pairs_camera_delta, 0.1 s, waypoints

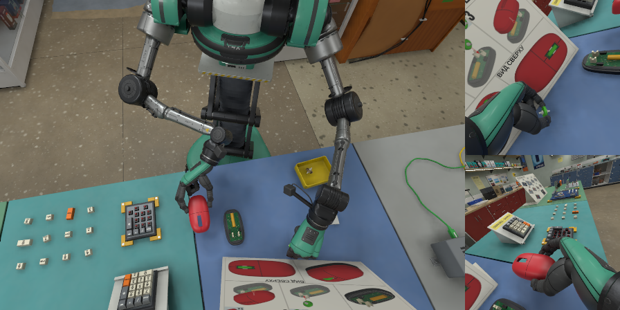R -105 153 771, 14 97 22, -98 17 -12, 53, tips 15 13 124, 24 80 125, 6 81 125, -10 43 56, -22 42 51. L 180 273 772, -5 47 88, 45 -78 44, 9, tips 15 -30 124, 15 -65 125, 7 -44 69, -10 -40 61, -21 -40 55. Base. Camera 1670, 3 -48 -88

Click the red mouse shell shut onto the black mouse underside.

R: position x=+1 y=+0 z=+0 rotation rx=+0.1 ry=+0.1 rz=-0.7 grip=-14 thumb thumb_x=+1 thumb_y=+29 thumb_z=-6 index index_x=-1 index_y=-15 index_z=-2 middle middle_x=+0 middle_y=-16 middle_z=-4 ring ring_x=+0 ring_y=-1 ring_z=+0 little little_x=+1 little_y=-1 little_z=+1 | L: position x=+0 y=-12 z=-23 grip=-9 thumb thumb_x=+1 thumb_y=-12 thumb_z=-3 index index_x=+1 index_y=+10 index_z=-2 middle middle_x=+0 middle_y=+0 middle_z=-2 ring ring_x=+0 ring_y=+0 ring_z=-2 little little_x=+0 little_y=+0 little_z=-1 | base forward=+0 left=+0 turn_left=-0.1
